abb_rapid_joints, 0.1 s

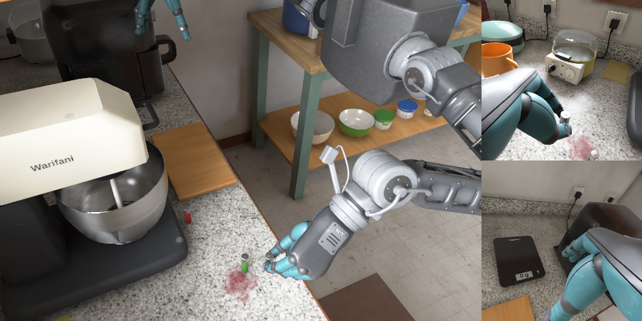R joints 130 17 -101 81 -90 98 -76, 575 -53 303, 10 13 -99, 72 -69 -2, 96, tips 15 -12 123, 21 106 124, 4 106 125, -13 107 122. L joints -5 78 18 111 63 -59 79, 562 468 121, 43 -46 -78, -72 -70 1, 1, tips 15 -36 124, 16 -60 125, 6 -45 63, -10 -42 56. Torso joints 586. Camera 755 766 669, -30 -67 -68, -91 41 0
T_ROB_R: MoveAbsJ [130.0,16.8,-101.3,80.9,-90.1,98.1,-75.7], vmax, fine, tool0;
T_ROB_R: g_MoveTo 96.0;
T_ROB_R: Set_thumb [14.9,-12.0,123.1];
T_ROB_R: Set_index [21.1,105.6,124.2];
T_ROB_R: Set_middle [3.9,106.3,125.3];
T_ROB_R: Set_ring [-12.6,106.7,121.6];
T_ROB_L: MoveAbsJ [-4.5,77.5,17.9,111.4,63.0,-59.3,78.6], vmax, fine, tool0;
T_ROB_L: g_MoveTo 1.1;
T_ROB_L: Set_thumb [14.9,-36.4,124.0];
T_ROB_L: Set_index [15.5,-59.9,125.4];
T_ROB_L: Set_middle [6.4,-45.0,62.8];
T_ROB_L: Set_ring [-10.0,-42.4,56.3];
Set_torso [586.4];

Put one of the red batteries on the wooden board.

T_ROB_R: MoveAbsJ [130.1,16.7,-101.2,80.5,-90.1,98.2,-76.0], vmax, fine, tool0;
T_ROB_L: MoveAbsJ [-5.7,73.3,25.3,110.5,71.8,-62.8,63.8], vmax, fine, tool0;
T_ROB_L: g_MoveTo 0.0;
T_ROB_L: Set_thumb [16.0,-50.3,118.9];
T_ROB_L: Set_index [17.7,-46.2,121.1];
T_ROB_L: Set_middle [6.3,-45.0,62.6];
T_ROB_L: Set_ring [-10.0,-42.5,56.2];
Set_torso [584.7];
